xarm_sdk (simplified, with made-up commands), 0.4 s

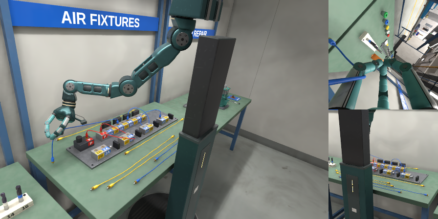R 338 519 204, -38 79 -49, -21 44 87, 3, tips 0 -10 153, 8 5 153, -8 5 153. Base. Camera -463 875 730, 50 -76 -41, -80 -59 12
arm.set_servo_cartesian([337.8, 518.6, 203.7, 119.2, 0.0, -154.1])
arm.set_gripper_position(15)
arm.move_thumb(0.0, -9.8, 152.6)
arm.move_index(8.3, 4.8, 152.5)
arm.move_middle(-8.1, 4.7, 152.6)
base.move(0.0, 0.0, 0.0)

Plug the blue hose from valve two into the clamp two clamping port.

arm.set_servo_cartesian([300.8, 523.5, 169.6, 123.2, 0.1, -150.6])
arm.set_gripper_position(16)
arm.move_thumb(0.0, -9.3, 152.5)
arm.move_index(8.3, 5.2, 152.6)
arm.move_middle(-8.0, 5.1, 152.7)
